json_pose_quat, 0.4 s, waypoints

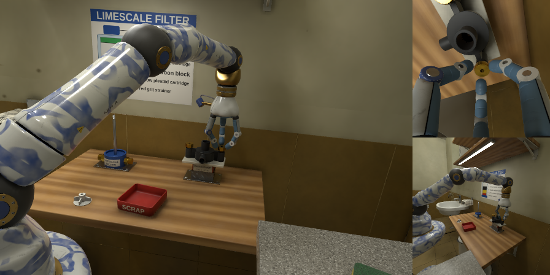R 512 -385 127, -1 0 -100, 42 -91 0, 27, tips 0 -22 147, 18 11 147, -19 10 147. Base. Camera -298 -274 414, 95 -7 -32, -5 -100 7
{"arm": {"position": [0.512, -0.385, 0.127], "rotation": [0.000, -0.976, -0.217, 0.006], "gripper": 0.027, "thumb": [0.000, -0.022, 0.147], "index": [0.018, 0.011, 0.147], "middle": [-0.019, 0.010, 0.147]}, "base": [0.000, 0.000, 0.000]}

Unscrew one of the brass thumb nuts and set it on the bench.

{"arm": {"position": [0.512, -0.386, 0.124], "rotation": [-0.004, -0.981, 0.192, 0.004], "thumb": [0.000, -0.022, 0.146], "index": [0.019, 0.011, 0.147]}}
